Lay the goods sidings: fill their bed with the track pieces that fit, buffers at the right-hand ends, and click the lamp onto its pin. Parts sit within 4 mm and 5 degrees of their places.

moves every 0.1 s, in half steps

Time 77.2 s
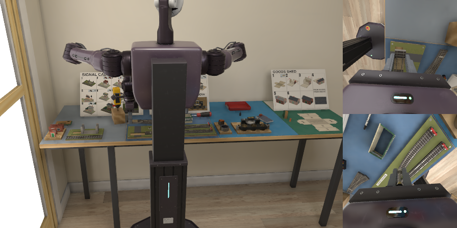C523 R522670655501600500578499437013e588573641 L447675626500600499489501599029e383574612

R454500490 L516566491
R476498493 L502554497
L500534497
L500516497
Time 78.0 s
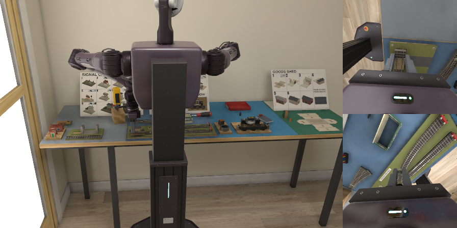C523 R516670654500600500578499437013e583574643 L449687626500600499491501600029e385581615

hold
hold
R502500497
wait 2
R501498498
hold
L500502500
L499506502
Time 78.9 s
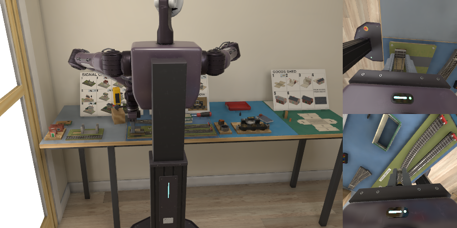C523 R516670654500600500578499437013e583574643 L449688626500600499491501600029e386581615

L499510502500498500500
L500512500
L503512500
L507508500
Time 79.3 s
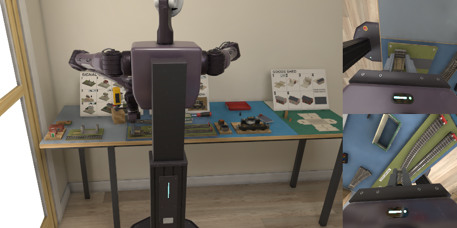C523 R516670654500600500578499437013e583574643 L449690626500600499490501599029e386583615

L507508500
L504510498
L502508497
L501504498
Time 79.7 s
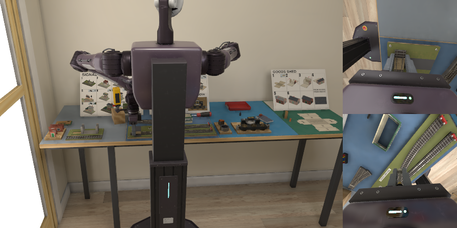C523 R516670654500600500578499437013e583574643 L450692626500600499490501599029e387584616

hold
hold
L501502498501500498514
hold
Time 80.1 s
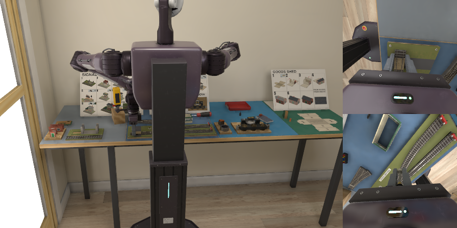C523 R516670654500600500578499437013e583574643 L450692626500600500490500599029e387584616

hold
hold
hold
L500500500500500500500
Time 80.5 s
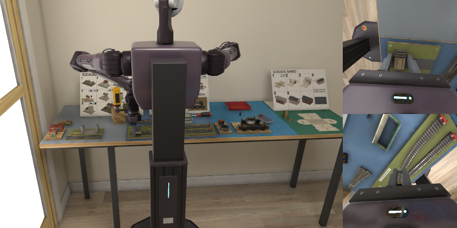C523 R516670654500600500578499437013e583574643 L450692626500600500490500599043e387584616

R488498499 L500488500
R470498501 L500468500
R446500501e445500523 L496442499e489462495
R420500500 L488418499
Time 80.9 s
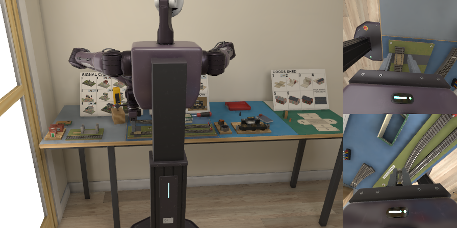C523 R507670655501600499578499437013e577574646 L449683627500600500490501600043e386580615

R405498497e403486527 L470414501
R400498489e401490519 L443430504
R402498480e405502514 L418454509
R406500466 L404478509
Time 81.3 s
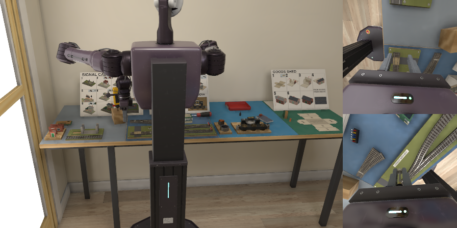C523 R485670652501600500578499437013e556573650 L435670629501600500490500600043e376571603

R415512461 L400492511
R425534460 L399498512
R450550470 L404500511
R480562486 L412498511
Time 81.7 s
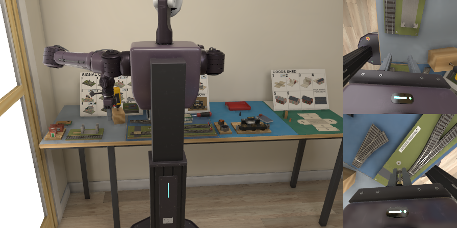C523 R471678645501600500578499437013e539579649 L413670631501600499490501600043e367571584

R500558497 L427498510
R504542498 L447498507
R504522498 L470498501
R502508497 L488498499
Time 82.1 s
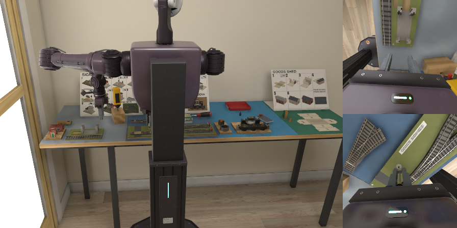C523 R471687644500600500578499437013e537585648 L403670633501600499490501600043e366572576

hold
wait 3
R503498500
L504498498
hold
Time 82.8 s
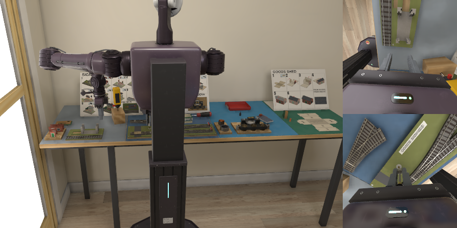C523 R471687644501600500578499437013e537585648 L403670633500600499490501600043e366572576

L504498498
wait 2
R503504502
R504508505
R502508504
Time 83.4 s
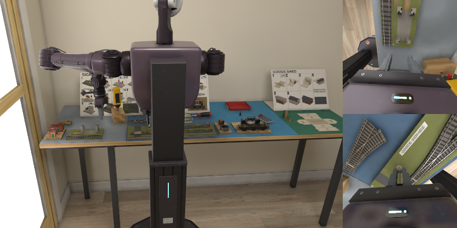C523 R472688645501600500578499437013e537585648 L403670633500600499490501600043e366572576

R500504500
R502504497
R502504497
hold
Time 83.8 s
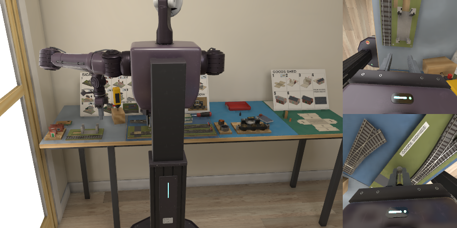C523 R472689645501600500578499437013e537586648 L403670633500600499490501600043e366572576

R501500498
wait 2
R501500498
R501502498
R501504498
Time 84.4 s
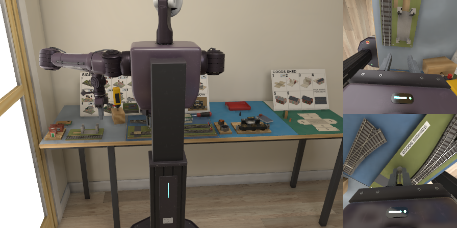C523 R471689645501600500578499437013e537587648 L403670633500600499490501600043e366572576

R501506498
R502506497
R502506497
hold
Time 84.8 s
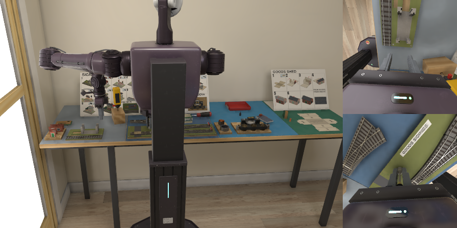C523 R471691645500600500578499437013e536587647 L403670633500600499490501600043e366572576

hold
R503498500
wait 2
R503504500
R501510498
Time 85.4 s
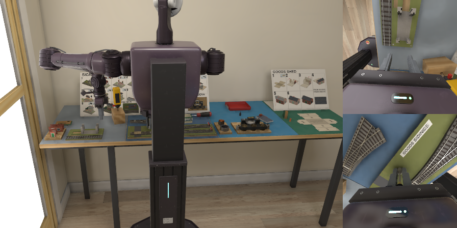C523 R471692646500600500578499437013e536588647 L403670633500600499490501600043e366572576

R502514497
R502520497
hold
hold
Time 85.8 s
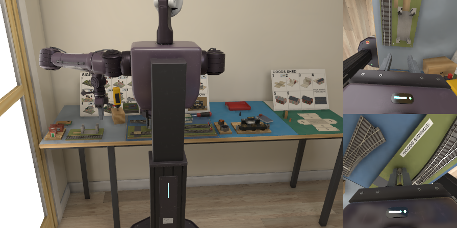C523 R471692645501600500578500438014e536588647 L403670632500600499490501600043e366572576

R503514500
hold
R503512500
R503502500
R503494500
R503492500e494490501
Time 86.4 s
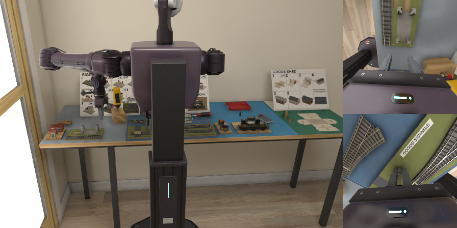C523 R471693645500600500578500438013e536588647 L403670633500600499490501600043e366572576

hold
hold
hold
R503494500500500500519
R503492500
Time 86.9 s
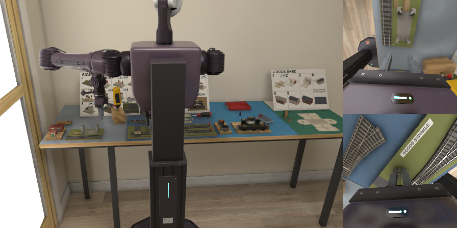C523 R471693645500600500578500438013e536587647 L403670633500600499490501600043e366572576

R503472500
R503446500500500500525
R502422497
R501404496500500500522
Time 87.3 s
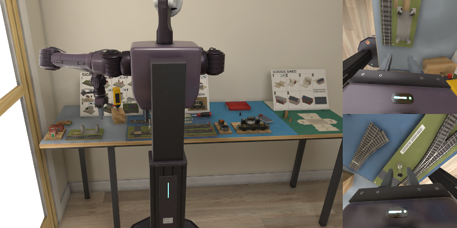C523 R471679646500600500578500437045e538582649 L403670633500600499490501600043e366572576

R501400496e505434506
R502408494500500500528e496410499
R505428493e492420494
R505452493e493444493
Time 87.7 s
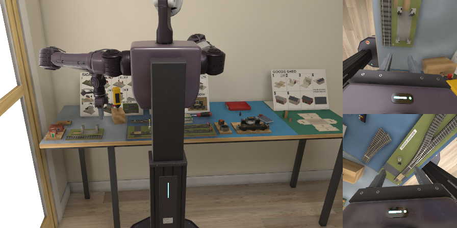C523 R471662645500600501578500437080e539565649 L403670633500600499490501600043e366572576

R503476495e496472495
hold
hold
hold
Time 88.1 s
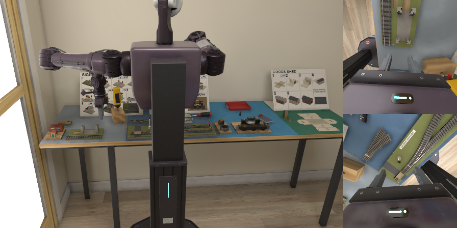C523 R471659645500600500578500437080e539561648 L403670633500600499490501600043e366572576

hold
hold
hold
hold
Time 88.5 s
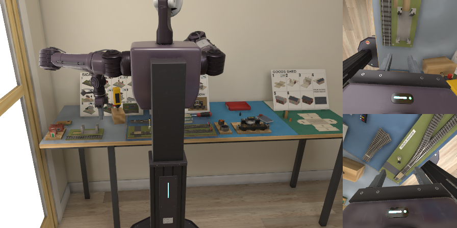C523 R471659645500600500578500437080e539561648 L403670633500600499490501600043e366572576

hold
hold
hold
hold
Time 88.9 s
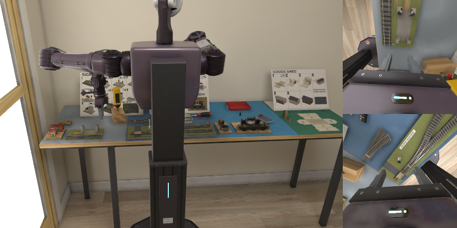C523 R471659645500600500578500437080e539561648 L403670633500600499490501600043e366572576

done
